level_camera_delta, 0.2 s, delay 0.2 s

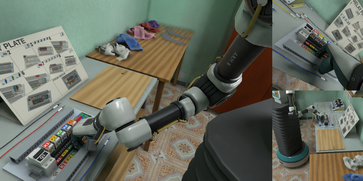R -114 509 365, -1 100 1, -93 -1 37, 23, tips 13 26 124, 23 64 124, 6 64 123, -10 42 56, -22 42 51. Base. Camera 1322, 6 57 82, 99 -11 0

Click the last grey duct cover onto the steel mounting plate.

R502493501500500499530t501481500i500519500m500519501r500498503l500499503 B500500500
